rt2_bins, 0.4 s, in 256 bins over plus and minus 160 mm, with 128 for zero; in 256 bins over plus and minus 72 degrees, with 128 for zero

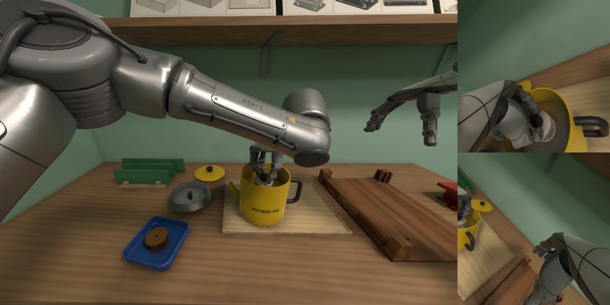R 408 -540 291, 0 0 -100, 100 0 0, 104, tips 9 -10 133, 25 112 135, 7 113 135, -11 113 131. L 507 -234 151, 0 0 -100, -98 -20 0, 25, tips 15 -29 134, 26 -70 135, 7 -70 135, -11 -43 71. Base. Head -14 24. Camera 142 -28 410, 89 -22 -41, -24 -97 0

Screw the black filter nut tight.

0 129 129 128 128 128 128 0 128 128 128 128 128 128 128 128 128 128 128 128 128 129 128 128 128 130 211 129 121 127 127 130 127 128 129 127 128 128 127 128 128 128 128 128
